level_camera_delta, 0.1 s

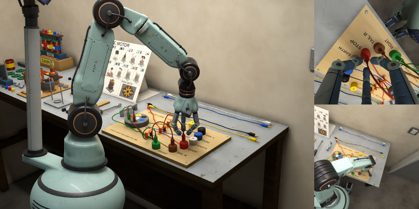R 72 693 1408, -9 100 4, -88 -10 46, 22, tips 0 -19 146, 17 9 146, -16 9 146. Base. Camera 782, -2 38 92, 100 5 0

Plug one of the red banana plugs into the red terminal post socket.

R500500500500500500495t500504500i496498500m504498500 B500500500
